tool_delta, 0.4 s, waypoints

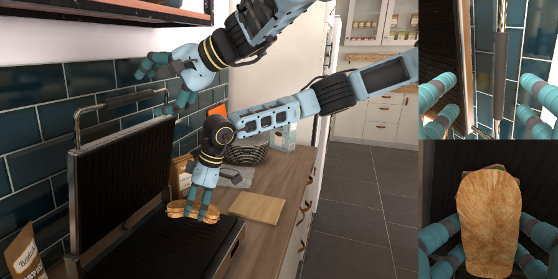R -39 406 665, -28 96 2, -9 -1 -100, 43, tips 18 -28 131, 19 31 132, -19 29 131, -19 -28 131. L -107 87 576, -79 49 37, -44 -87 20, 61, tips 19 39 131, 19 -39 131, -19 -39 131, -19 38 131. Camera 540, 0 31 95, 100 1 0

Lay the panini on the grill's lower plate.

R503501522500499499485t500504499i500495500m500495499r500504499 L499500499500500500501t500500500i500500500m500500500
